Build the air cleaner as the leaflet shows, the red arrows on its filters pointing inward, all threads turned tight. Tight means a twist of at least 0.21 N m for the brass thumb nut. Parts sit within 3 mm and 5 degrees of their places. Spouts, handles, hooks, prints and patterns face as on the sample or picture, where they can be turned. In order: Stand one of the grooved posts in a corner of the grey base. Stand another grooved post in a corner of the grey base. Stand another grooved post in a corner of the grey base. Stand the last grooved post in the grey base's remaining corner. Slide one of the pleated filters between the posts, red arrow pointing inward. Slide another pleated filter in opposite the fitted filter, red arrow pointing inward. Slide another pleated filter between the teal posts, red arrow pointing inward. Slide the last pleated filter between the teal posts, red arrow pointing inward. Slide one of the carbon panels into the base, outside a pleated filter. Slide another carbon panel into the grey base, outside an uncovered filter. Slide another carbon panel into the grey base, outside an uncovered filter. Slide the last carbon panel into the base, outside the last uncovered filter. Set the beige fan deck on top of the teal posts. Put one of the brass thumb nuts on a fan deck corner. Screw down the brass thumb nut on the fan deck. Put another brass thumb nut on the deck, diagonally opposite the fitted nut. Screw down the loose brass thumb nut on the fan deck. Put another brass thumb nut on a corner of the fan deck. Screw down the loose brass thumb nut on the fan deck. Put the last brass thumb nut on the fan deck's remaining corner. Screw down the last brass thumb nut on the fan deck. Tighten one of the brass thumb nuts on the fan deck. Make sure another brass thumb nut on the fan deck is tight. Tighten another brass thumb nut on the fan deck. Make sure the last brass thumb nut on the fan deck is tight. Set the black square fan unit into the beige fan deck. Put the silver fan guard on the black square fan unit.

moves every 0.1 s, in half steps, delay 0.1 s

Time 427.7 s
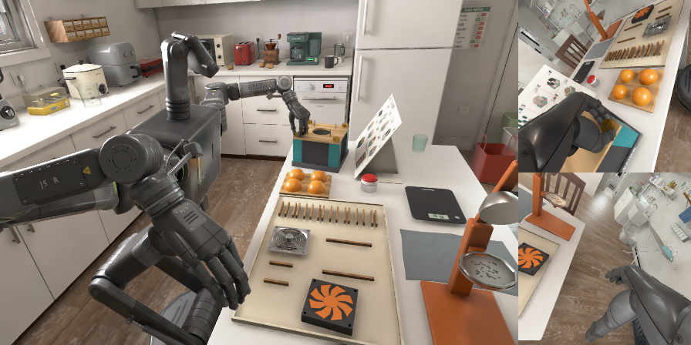C528 R477597344500600500585500447096t515488623i521606624m504606625r487607622l472604602e380568353 L538635590500600500440500580017t520469624i523437625m505438625r490458556l478458551e451590603

hold
L501498496502504501500t494466484i497517494m500515493
L501498496502510501500
L501498496500518500500t493466484
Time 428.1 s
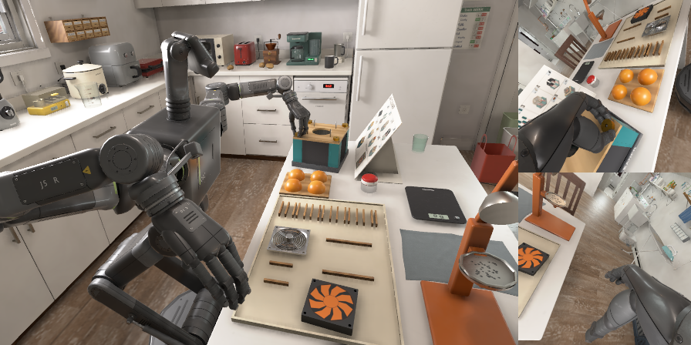C528 R477597344500600500585500447096t515488623i521606624m504606625r487607622l472604602e380568353 L538635590500600500443500582017t519469624i523437625m506437625r490457556l478458551e451590603

L502498497500524500500t494467485
L502498497500528500500
L502498497500526500500
L502498497500518500500t493467485i498516494m499515493
